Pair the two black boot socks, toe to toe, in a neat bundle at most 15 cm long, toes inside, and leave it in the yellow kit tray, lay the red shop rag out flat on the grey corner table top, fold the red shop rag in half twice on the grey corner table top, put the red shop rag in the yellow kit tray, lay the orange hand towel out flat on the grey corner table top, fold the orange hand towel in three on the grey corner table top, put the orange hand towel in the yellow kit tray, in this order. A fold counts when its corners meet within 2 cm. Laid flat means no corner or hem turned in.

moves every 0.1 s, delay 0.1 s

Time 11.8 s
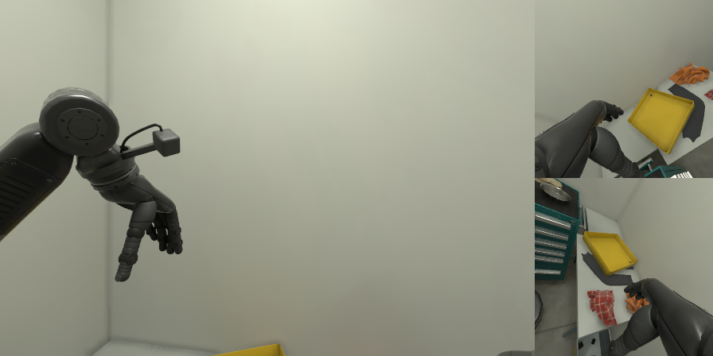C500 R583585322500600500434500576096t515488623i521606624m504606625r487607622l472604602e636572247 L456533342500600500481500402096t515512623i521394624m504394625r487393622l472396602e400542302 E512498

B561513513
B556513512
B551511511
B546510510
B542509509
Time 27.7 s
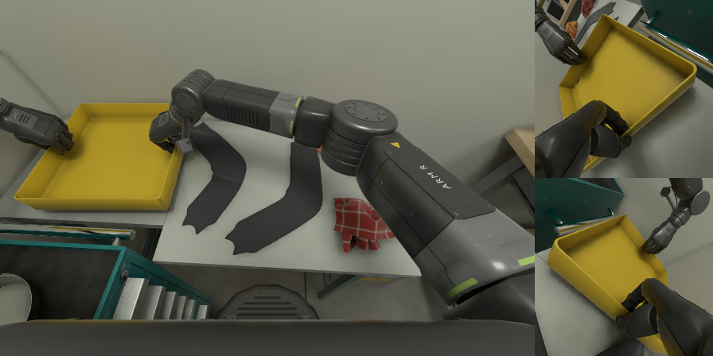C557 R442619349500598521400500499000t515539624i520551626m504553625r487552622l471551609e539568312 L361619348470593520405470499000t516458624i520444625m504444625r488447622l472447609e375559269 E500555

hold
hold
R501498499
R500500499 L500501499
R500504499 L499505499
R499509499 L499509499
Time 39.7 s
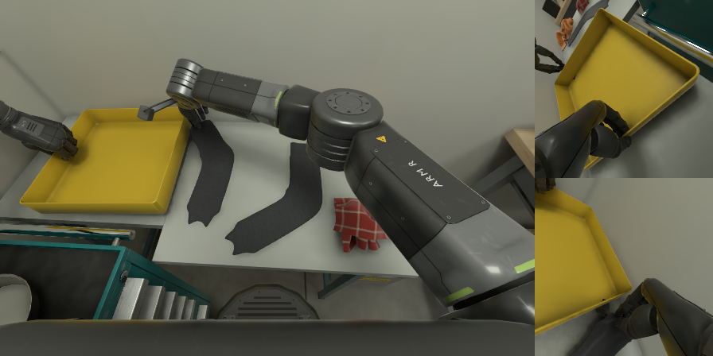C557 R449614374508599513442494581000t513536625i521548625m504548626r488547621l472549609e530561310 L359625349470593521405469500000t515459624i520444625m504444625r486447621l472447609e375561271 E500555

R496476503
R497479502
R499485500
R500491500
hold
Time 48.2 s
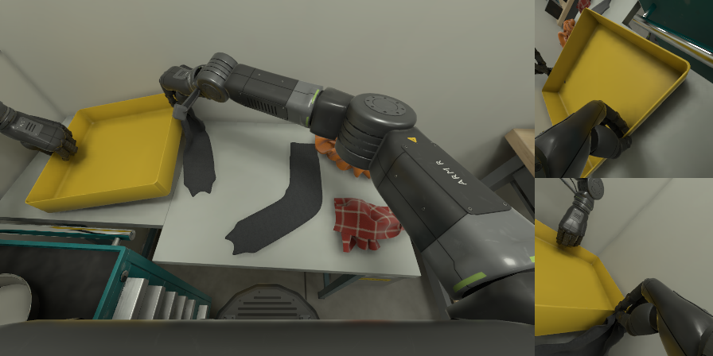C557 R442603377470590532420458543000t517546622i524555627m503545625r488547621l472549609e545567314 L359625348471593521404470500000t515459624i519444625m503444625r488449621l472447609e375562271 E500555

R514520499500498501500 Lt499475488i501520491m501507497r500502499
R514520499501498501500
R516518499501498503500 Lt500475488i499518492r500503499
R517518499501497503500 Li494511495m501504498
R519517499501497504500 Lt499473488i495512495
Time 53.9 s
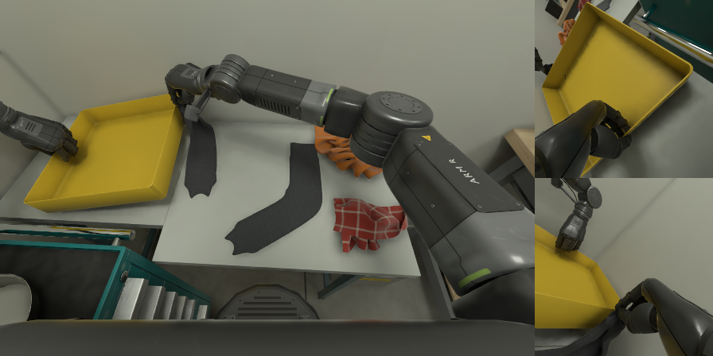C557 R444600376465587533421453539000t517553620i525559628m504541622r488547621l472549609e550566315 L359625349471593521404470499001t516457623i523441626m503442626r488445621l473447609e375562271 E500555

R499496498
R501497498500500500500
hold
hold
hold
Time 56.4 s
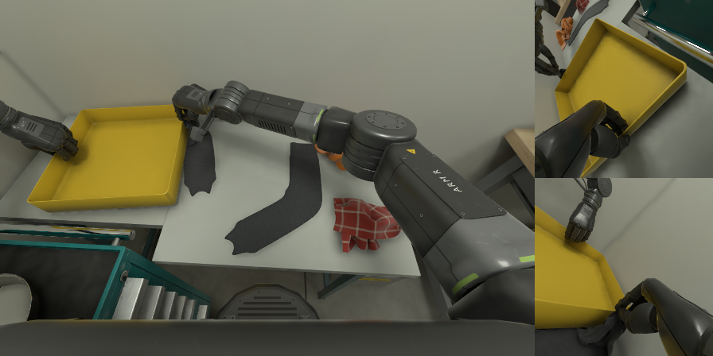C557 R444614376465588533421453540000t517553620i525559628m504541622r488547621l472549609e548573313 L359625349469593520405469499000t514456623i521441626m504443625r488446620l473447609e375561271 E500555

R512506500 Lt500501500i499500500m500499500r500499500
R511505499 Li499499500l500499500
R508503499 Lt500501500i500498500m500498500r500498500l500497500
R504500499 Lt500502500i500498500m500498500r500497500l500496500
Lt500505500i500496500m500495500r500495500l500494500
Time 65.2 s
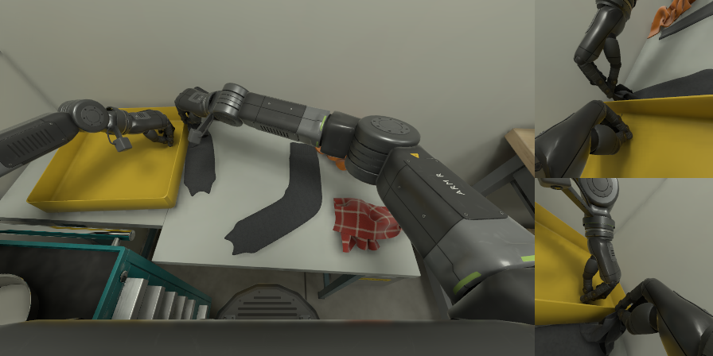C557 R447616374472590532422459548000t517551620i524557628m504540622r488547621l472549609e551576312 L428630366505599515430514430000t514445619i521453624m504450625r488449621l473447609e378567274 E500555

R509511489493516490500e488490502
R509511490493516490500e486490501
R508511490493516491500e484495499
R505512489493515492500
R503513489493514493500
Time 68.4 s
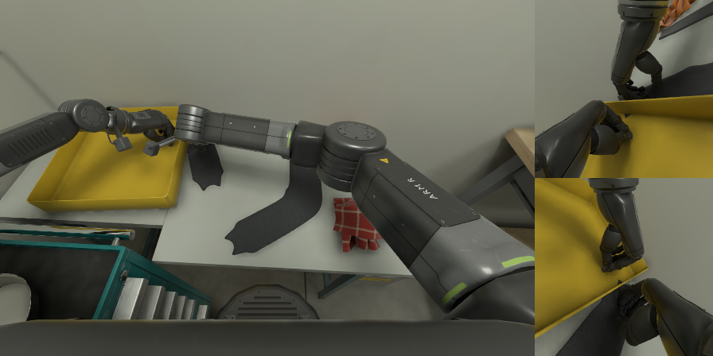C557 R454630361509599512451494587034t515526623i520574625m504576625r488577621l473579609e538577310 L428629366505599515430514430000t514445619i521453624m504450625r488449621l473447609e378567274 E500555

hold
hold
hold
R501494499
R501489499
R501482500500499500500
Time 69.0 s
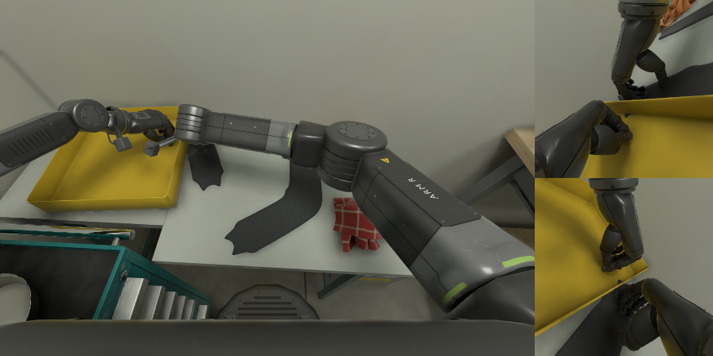C557 R454629361509599512451494587044t515517624i521576625m504576625r488577621l473579609e538576310 L428629366505599515430514430000t514445619i521453624m504450625r488449621l473447609e378567274 E500555

R501478500499497500500
R502479502499493500500
R503484504500489500500e508490505
R504491506500484501500e511492505
R504495507499482501500
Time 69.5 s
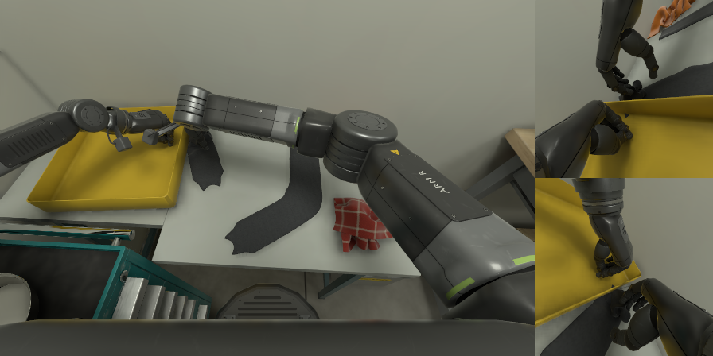C557 R454621362508599513442495581044t515517624i521576625m504576625r488577621l473579609e540572312 L428629366505599515430514430000t514445619i521453624m504450625r488449621l473447609e378567274 E500555

R504497507499480501500
R504497507499480501500
R504498507499480501500e508495502
R504498507499480501500e504491503
R504497508500480501500e501493502
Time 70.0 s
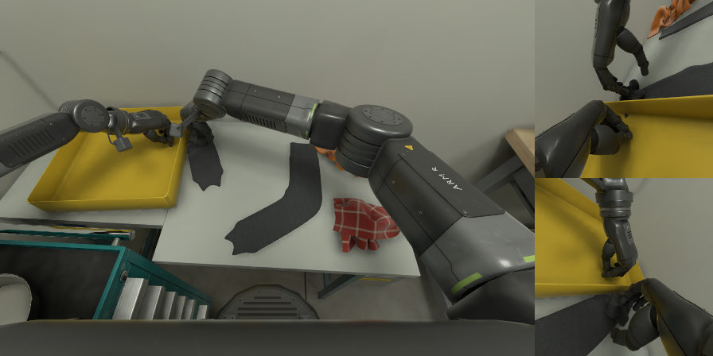C557 R455620366503599512419495559044t515517624i521576625m504576625r488577621l473579609e545571313 L428630366505599515430514430000t514445619i521453624m504450625r488449621l473447609e378567274 E500555

R504497507500481501500
R504497507500481501500
R504498506499482501500e491499499
R503498504499486500500e491496499
R502498503500490500500e492495499
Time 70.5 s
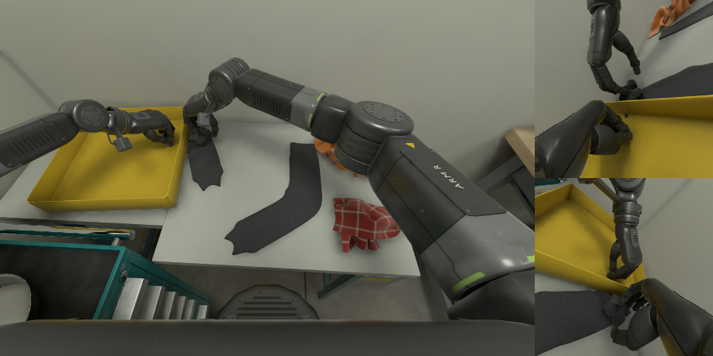C557 R457620370498599511405495530044t515517624i521576625m504576625r488577621l473579609e544569313 L428630366505599515430514430000t514445619i521453624m504450625r488449621l473447609e378567274 E500555

hold
hold
hold
R502501495
R503504491
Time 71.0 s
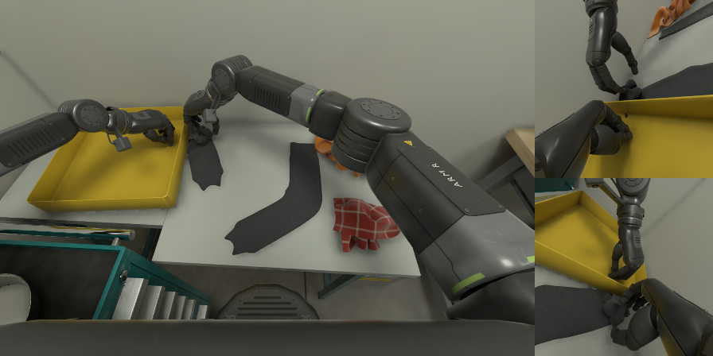C557 R457620370498599512403495526044t515517624i521576625m504576625r488577621l473579609e544568313 L428629366505599515430514430000t514445619i521453624m504450625r488449621l473447609e378567274 E500555

R504507486
R504510483
R504511480
R504512480
R503510483
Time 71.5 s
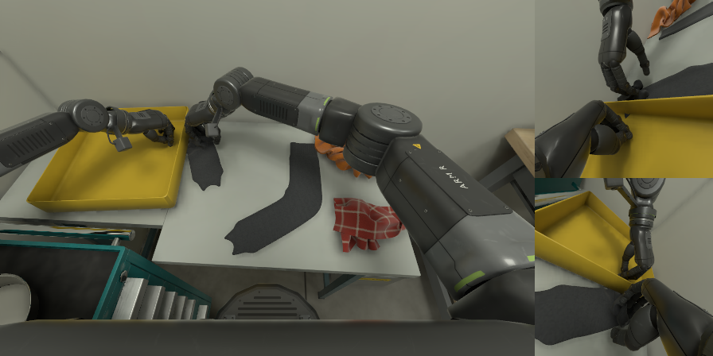C557 R458624364498599512403495526044t515517624i521576625m504576625r488577621l473579609e549571314 L428629366505599515430514430000t514445619i521453624m504450625r488449621l473447609e378567274 E500555

R503507487
R502503492
hold
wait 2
Ri500494501
Ri501490500
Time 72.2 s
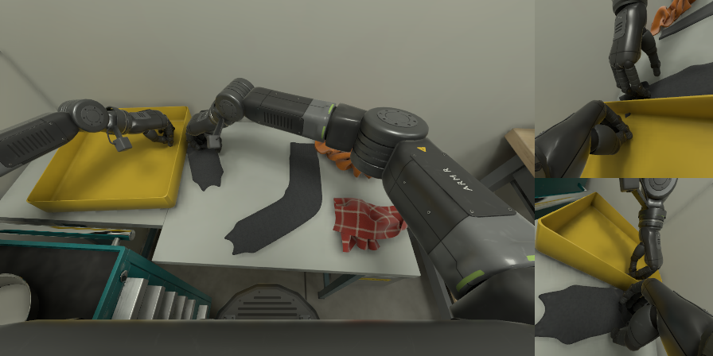C557 R458627360498599512403495526044t515517624i521576625m504576625r488577621l473579609e552573314 L428630366505599515430514430000t514445619i521453624m504450625r488449621l473447609e378567274 E500555

Ri501489499
Ri500488498
Ri499489498
Ri499490498
Ri499490497
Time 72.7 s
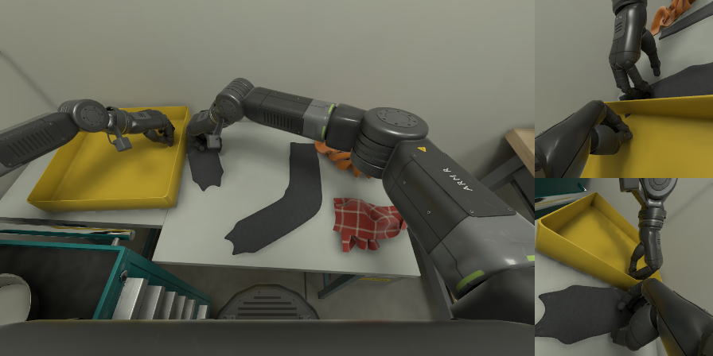C557 R458627360498599512403495526036t515517624i522558624m504576625r488577621l473579609e552573314 L428629366505599515430514430000t514445619i521453624m504450625r488449621l473447609e378567274 E500555

Ri499490497
Ri499491497
hold
hold
R501495499
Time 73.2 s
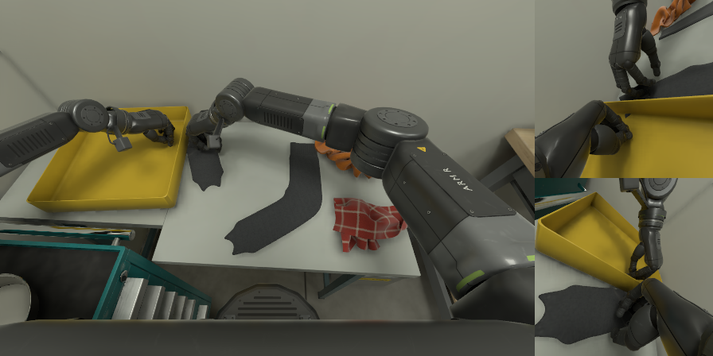C557 R458627360498599512403495526029t515517625i520546620m504576625r488577621l473579609e552573314 L428629366505599515430514430000t514445619i521453624m504450625r488449621l473447609e378567274 E500555

R502490498
R503482498
R504479498
R503480498e502488503
R502485498e502490502
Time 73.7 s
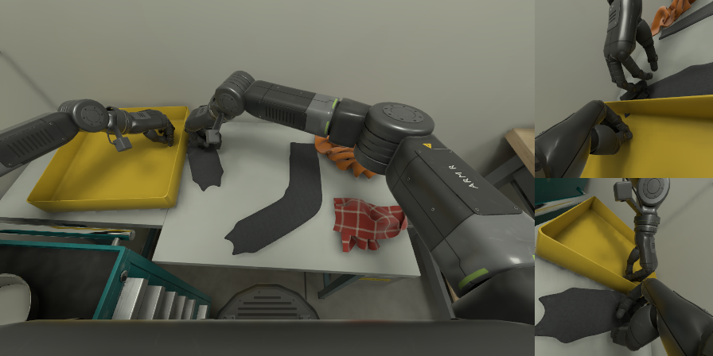C557 R459622359498599512404495526029t515517625i520545620m504576625r488577621l473579609e554570314 L428629366505599515430514430000t514445619i521453624m504450625r488449621l473447609e378567274 E500555

R502491498e500494501
Re500498500
hold
R501499499
hold
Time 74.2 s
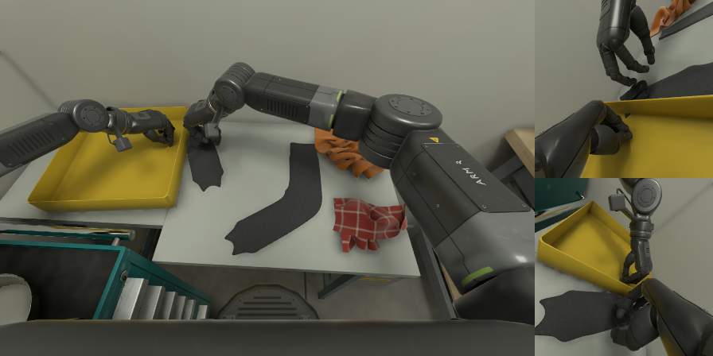C557 R459618359498599512403495526029t515517625i520545620m504576625r488577621l473579609e555568315 L428630366505599515430514430000t514445619i521453624m504450625r488449621l473447609e378567274 E500555

R500499496500501502500i501527505
R498500491500504505500
R495501484500508508500
R492501477500512511500i500511501
R490502473500514513500
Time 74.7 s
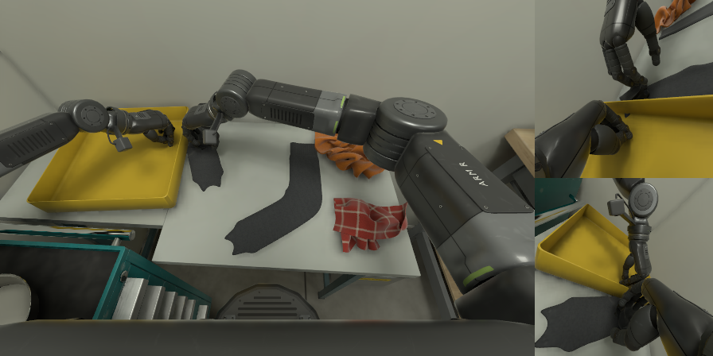C557 R458619355492599512406488532042t515517625i521572625m504576625r488577621l473579609e557569315 L428630366505599515430514430000t514445619i521453624m504450625r488449621l473447609e378567274 E500555

R490504471500514514500
R492510476500512512500
R494517484500508508500 L501499499
R498521493500504504500
R499521497
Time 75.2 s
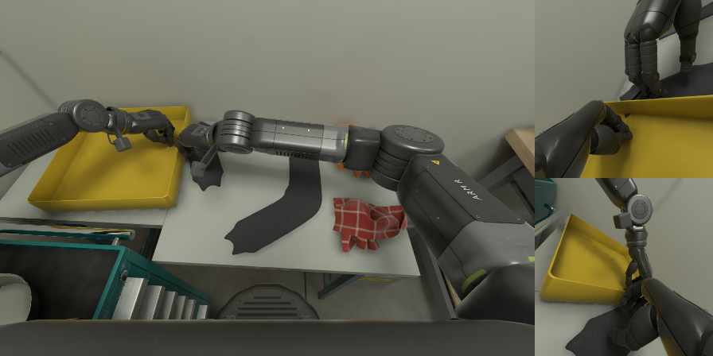C557 R453624346477596515417472549044t515517624i521576625m504576625r488577621l473579609e562580312 L427630366505599515430514430000t514445619i521453624m504450625r488449621l473447609e378567274 E500555

R501516497
R502509494
R505503488499500500500
R508502480499500499500e508502499
R510502474499500498500e510503498
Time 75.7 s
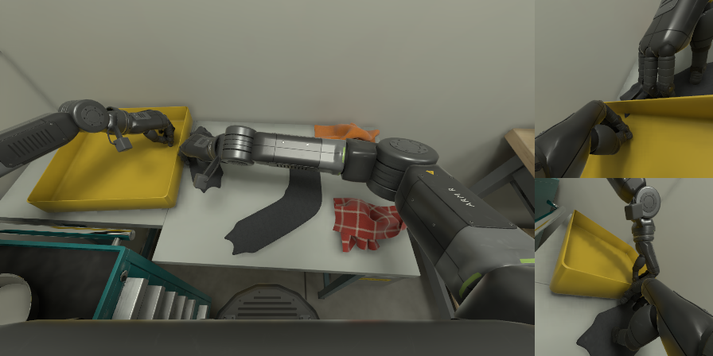C557 R454629341476596514417472549042t514520624i521576625m504576625r488577621l473579609e564585309 L428630366505599515430514430000t514445619i521453624m504450625r488449621l473447609e378567274 E500555

R511501471499500498500t501497500
R511501469498500498500
R511501470t501496500
R510501470t502496501
R511501470t502496501
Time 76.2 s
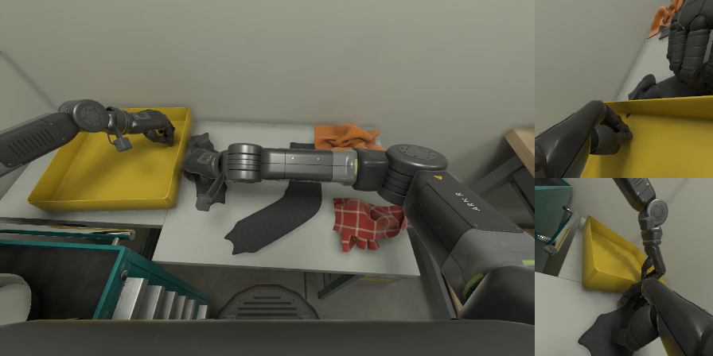C557 R458629330478597513417475550042t514519624i521576625m504576625r488577621l473579609e568588308 L427630366505599515430514430000t514445619i521453624m504450625r488449621l473447609e378567274 E500555

R511501469500500499500
R511501469t501495501
R509501473
R507500480e505503498
R505494488t501496500
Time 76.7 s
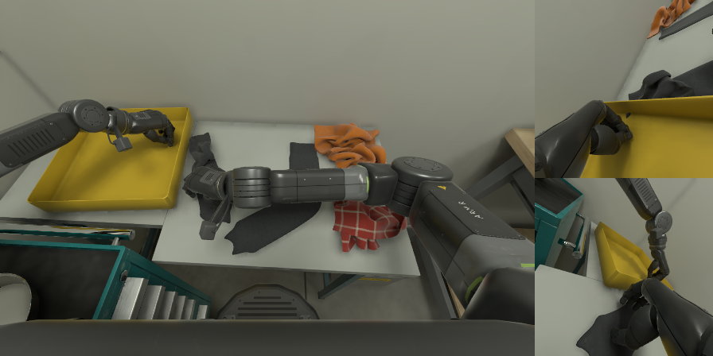C557 R462629317479597513417475550044t515517625i521576625m504576625r488577621l473579609e572592305 L427630366505599515430514430000t514445619i521453624m504450625r488449621l473447609e378567274 E500555

R504484495
R503475506500499499500t500498500
R504474520501497498500t499502500
R506478536501495496500t499503500
R507483549501493495500
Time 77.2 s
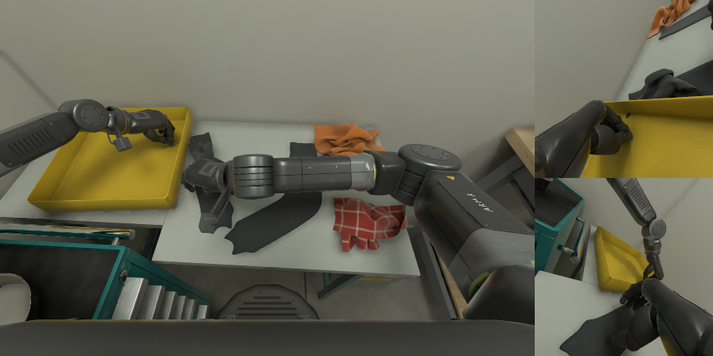C557 R464621320481597513415477548047t515515625i521576625m504576625r488577621l473579609e573587308 L427629366505599515430514430000t514445619i521453624m504450625r488449621l473447609e378567274 E500555

R507485555501492494500
R506486556502492494500e496464512
R503488552501492493500e487466511
R500490548501492492500
R497491540500492493500
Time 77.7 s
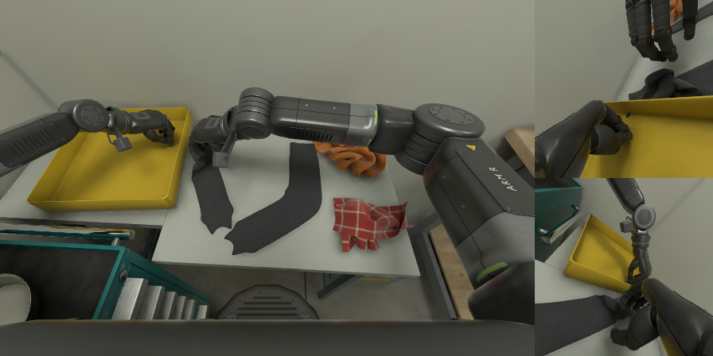C557 R466616345490599512408486536045t515517625i521576625m504576625r488577621l473579609e571571314 L427630366505599515430514430000t514445619i521453624m504450625r488449621l473447609e378567274 E500555

R497492531500494494500
R498494519500496496500
R500496509
hold
hold
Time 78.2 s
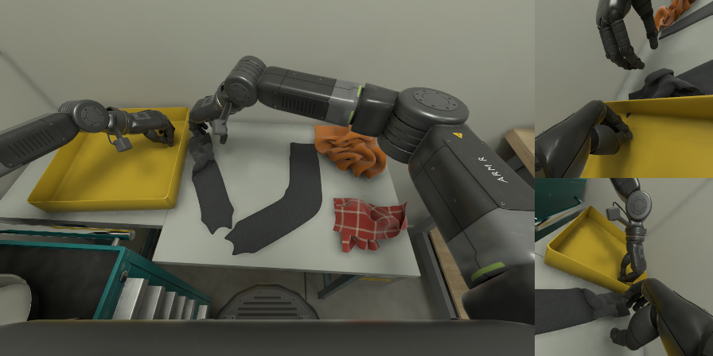C557 R465613356497599512404493529045t515517625i521576625m504576625r488577621l473579609e562565315 L428630366505599515430514430000t514445619i521453624m504450625r488449621l473447609e378567274 E500555

hold
R500500500501502500500t500504500i500497500m500497500r500497500l500497500
R498501503501506500500t500506500i500495500m500495500r500495500l500495500
R495502506501511500500i500495500l500495500
R493503508500515500500t500504499i500498500m500499500r500496500
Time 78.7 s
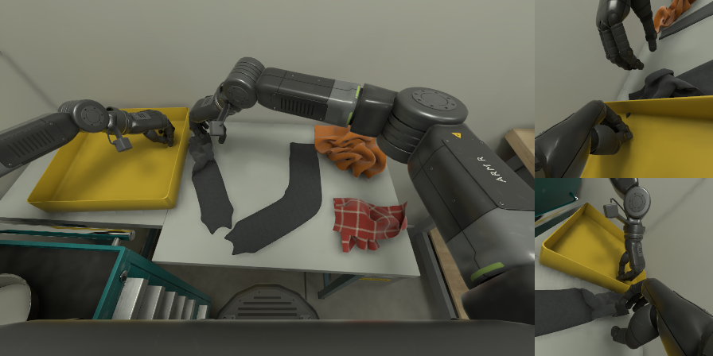C557 R464614357497599512406493533037t515521625i521572625m504573625r488574621l473575609e562565316 L427630366505599515430514430000t514445619i521453624m504450625r488449621l473447609e378567274 E500555

R492503509501517499500t501513497i500494499m500497499
R492503510501519499500t500504499i500498500m500499500l500499500
R492503511501519499500t500507499i500495499m500497500e479496500
R492504511501520500500t499494501i500502500m500500501e478497499
R492504511501520500500
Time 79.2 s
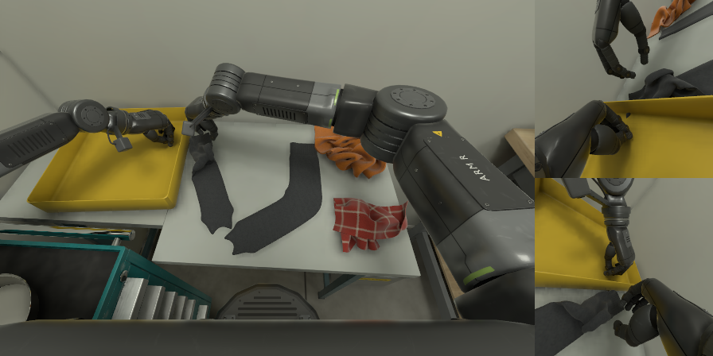C557 R460616362502599513419494559024t515530623i521567625m504570625r488571621l473573609e554564316 L428630366505599515430514430000t514445619i521453624m504450625r488449621l473447609e378567274 E500555

R492504510501520500500
R492504511501519499500
R491504511501519499500
R491505511501518499500
R491507511501516500500
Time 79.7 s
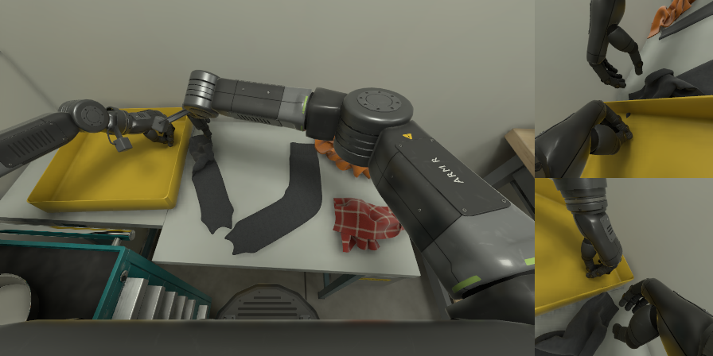C557 R456618368507599512442494581031t515524624i521570625m504570626r488571621l473573609e542564314 L428630366505599515430514430000t514445619i521453624m504450625r488449621l473447609e378567274 E500555

R491510511501511500500
R491512511501506500500
R493511508501503500500
R496508506
R498503502
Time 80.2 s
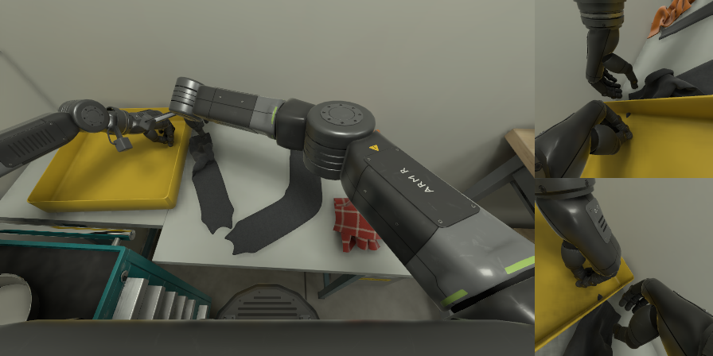C557 R452624373509599512454494589031t515524624i521570625m504570626r488571621l473573609e530567310 L428630366505599515430514430000t514445619i521453624m504450625r488449621l473447609e378567274 E500555

hold
hold
hold
R502502498i500501500m500499499r500497500l500497500
R503505497t501507499i500497500m500497499
R503507496t500501501i500499501m500497500r500499500l500498500
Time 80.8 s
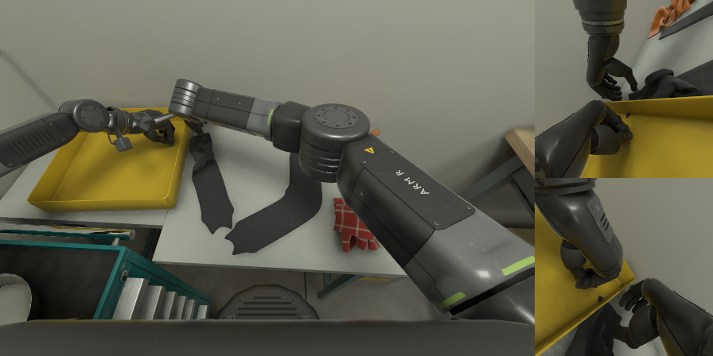C557 R451625374509599512454493589031t515524624i521570625m504570625r488570621l473572609e528568309 L428630366505599515430514430000t514445619i521453624m504450625r488449621l473447609e378567274 E500555

R503506496t501505499i500498500m500499500r500499500l500499500
R502503496t501515496i500492498m500496499
Rt500499500i500499500m499500500
Rm500500501
Rt499491502m500502501
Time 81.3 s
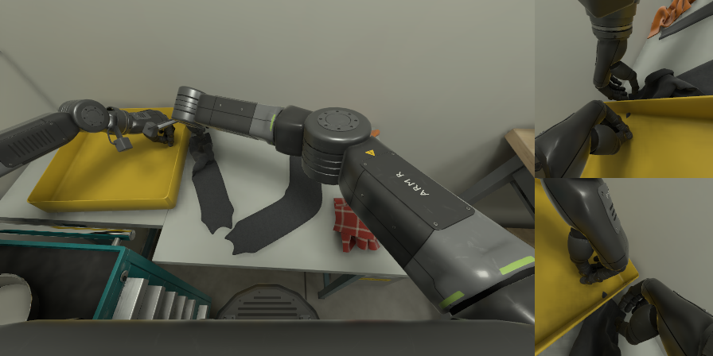C557 R452628373509599512454493589015t516535622i521564624m504566624r488568621l473570609e529569309 L428630366505599515430514430000t514445619i521453624m504450625r488449621l473447609e378567274 E500555

hold
R501500499
R501503499
R501505499
R501507498
